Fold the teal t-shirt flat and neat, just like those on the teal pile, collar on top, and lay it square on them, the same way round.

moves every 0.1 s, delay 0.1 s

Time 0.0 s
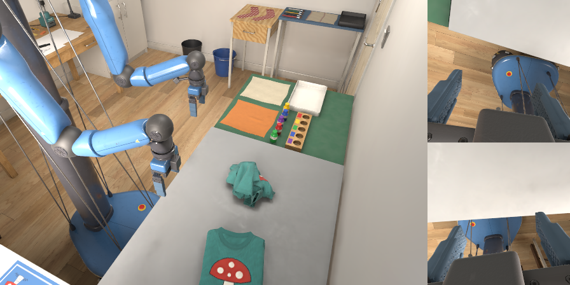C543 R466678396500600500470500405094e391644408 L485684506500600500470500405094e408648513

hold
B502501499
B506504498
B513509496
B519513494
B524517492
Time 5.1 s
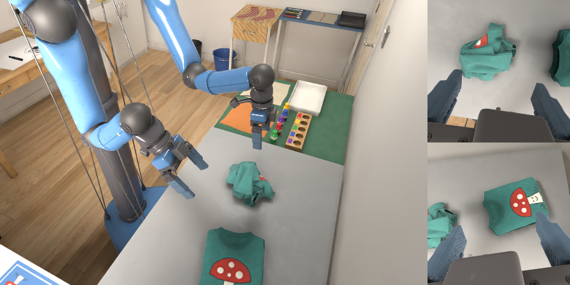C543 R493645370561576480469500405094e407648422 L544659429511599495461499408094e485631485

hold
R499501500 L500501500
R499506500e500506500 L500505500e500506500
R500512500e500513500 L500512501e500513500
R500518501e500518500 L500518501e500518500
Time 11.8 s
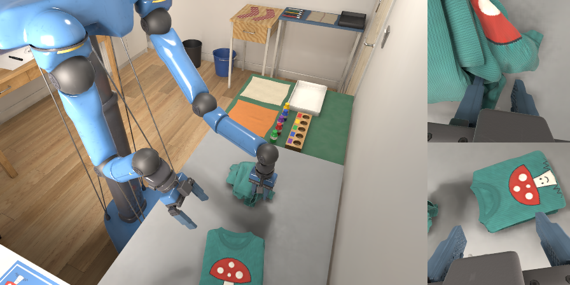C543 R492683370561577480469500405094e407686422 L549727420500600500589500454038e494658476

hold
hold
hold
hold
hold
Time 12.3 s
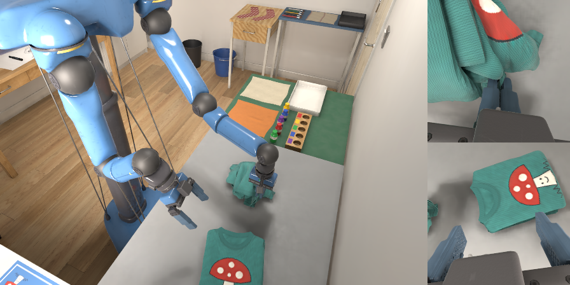C543 R492683370561577480469500405094e407686422 L549727420500600500589500454006e494658476

hold
R500498500
R500495500e500495500 L500495501e500496501
R500489500e500489500 L500488501e500489501
R500482501e500483500 L500482500e500483500
R499477501e501480499 L499477500e500481501
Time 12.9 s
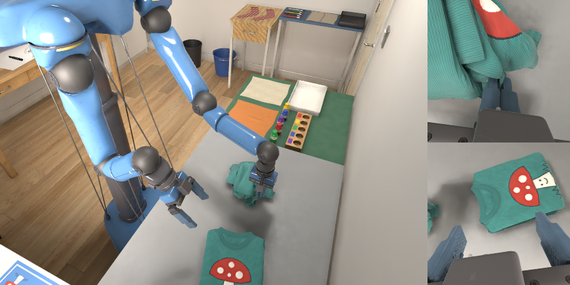C543 R493680370561577480469500405094e407683421 L549724420500600500589500454005e494655476

R499475500e503479498 L499474500e499480501
R500477500e502480499 L500478500e500480501
R500480500e500480500 L500481500e500480500
R500481500e500480500 L500480500e500480500
R500480500e500480500 L500480500e500481500
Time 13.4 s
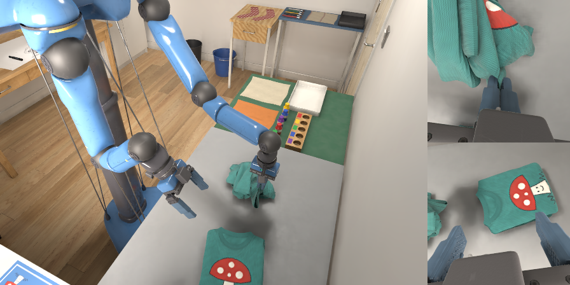C543 R492667370561577480469500405094e408672421 L549712420500600500589500454005e493644476

R500480500e500480500 L500480500e500481500
R500480500e500480500 L500480500e500481500
R500480500e500480500 L500480500e500481500
R500480500e500480500 L500480500e500481501
R500481500e499480501 L500481500e500481501
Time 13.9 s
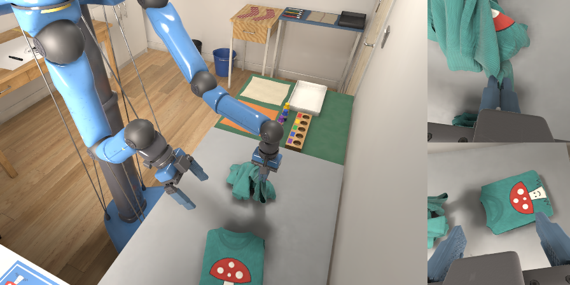C543 R493656370561577480469500405094e408661421 L549701420500600500589500454005e493633476

R500481500e499480501 L500482500e500481500
R499482500e499480501 L500482500e500481500
R499484500e497481502 L500484500e500481500
R500490501e496484503 L499490500e500484500
L500496500
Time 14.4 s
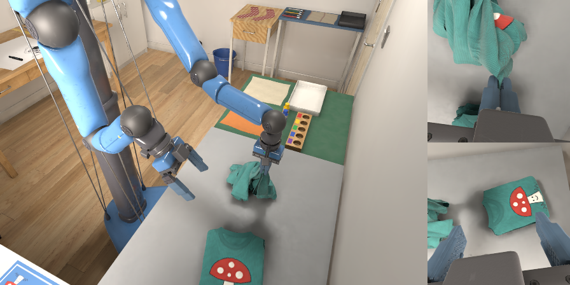C543 R492646370561576480469500405094e408650421 L549691420500600500589500454005e493622476

L500499500
hold
hold
hold
hold
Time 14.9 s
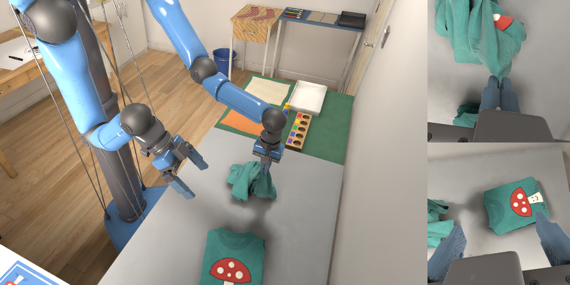C543 R493646370561577480469500405094e407649422 L549690420500600500589500454005e494620476

hold
hold
hold
hold
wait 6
L500494502500504498500
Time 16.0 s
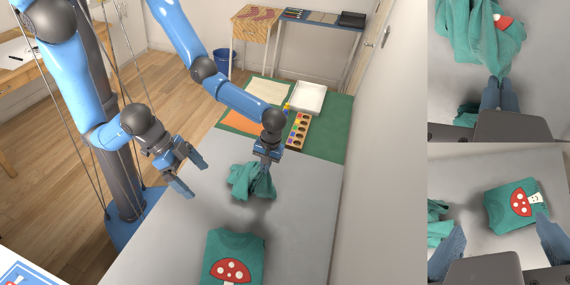C543 R493645370561577480469500405094e407649422 L549690420500600500589500454005e494620476

L500487505500508497500
L500481507500511495500
L500477509500514493500
L499475509500516493500
L499475509500517493500
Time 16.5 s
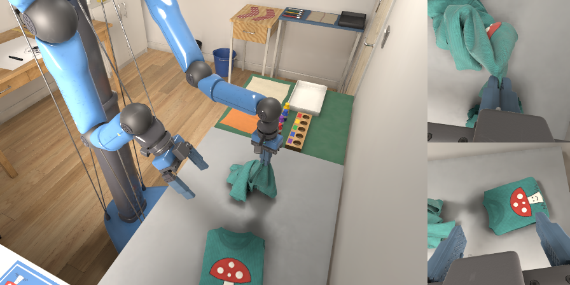C543 R493645370561577480469500405094e407649422 L549681423509600499578492437005e489626480

L500475509501516493500
L500476508501516493500
L500476507500516493500
L500476508500516493500
L499476508501516493500
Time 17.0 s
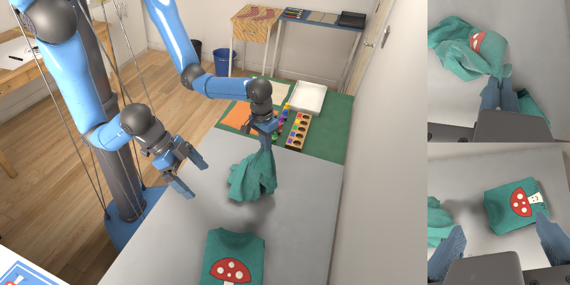C543 R493645370561577480469500405094e407649422 L549667427522597494552483416005e483632485

L499477507501516493500
L499478506500516493500
L499478506500516493500
L499478506500516492500
L500479505500516492500
